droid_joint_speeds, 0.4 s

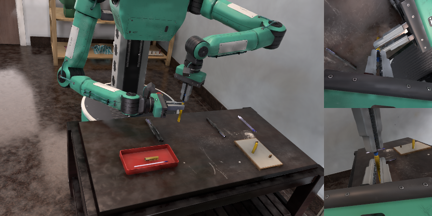R joints 4 16 -29 103 98 -50 102, 472 39 112, 17 99 -1, 99 -17 -1, 9. L joints 83 27 -98 113 -100 82 -147, 474 47 154, -1 -1 -100, -80 -60 1, 7. Torso joints 333. Base. Camera 1274 -465 641, -76 40 -51, 37 91 17

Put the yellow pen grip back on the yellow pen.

[0.00, 0.00, 0.00, 0.00, 0.00, 0.00, 0.01, 1.00, 0.00, 0.00, 0.01, -0.01, 0.01, 0.00, -0.03, 0.80, -0.002, 0.000, 0.000, 0.000]
